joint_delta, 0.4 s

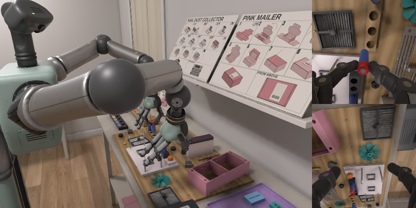R joints 129 60 -125 119 -68 23 -31, 465 -264 174, 1 25 -97, -100 1 -1, 76, tips 0 -48 145, 23 103 129, 0 46 146, -23 100 131. L joints 113 24 -118 95 -70 18 -21, 557 140 120, 0 1 -100, 100 -1 0, 12, tips 0 15 145, 23 -85 142, 0 -15 146, -23 -87 141. Torso joints 663. Base. Camera 145 -936 614, 35 88 -32, 92 -38 -4

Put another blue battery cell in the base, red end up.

R500500500500500500500501t500500500i500500500m500500500r500503497 L486376544473499512606488t500488495i500503502m500519492r500502501 B500500500
